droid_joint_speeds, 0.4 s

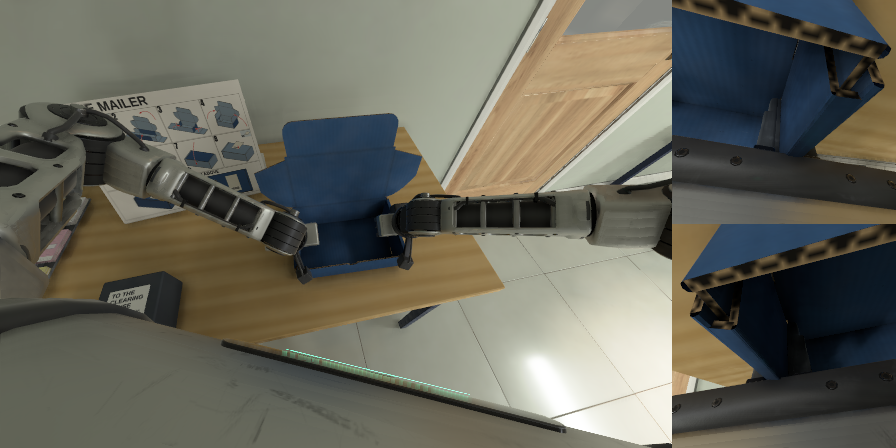R joints 76 27 -115 101 38 -53 79, 460 -56 32, 45 17 -88, -35 94 0, 9. L joints 74 39 -120 120 30 -78 122, 374 174 31, 44 17 -88, -35 94 0, 9. Torso joints 455. Base. Head 12 56. Camera 110 14 536, 55 12 -83, 21 -98 0

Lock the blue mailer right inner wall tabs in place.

[-0.12, -0.39, 0.07, -0.02, -0.08, -0.30, 0.25, 1.00, -0.01, 0.57, -0.20, 0.30, -0.34, 0.16, -0.07, 1.00, 0.001, 0.000, 0.000, 0.000, 0.00, 0.00]
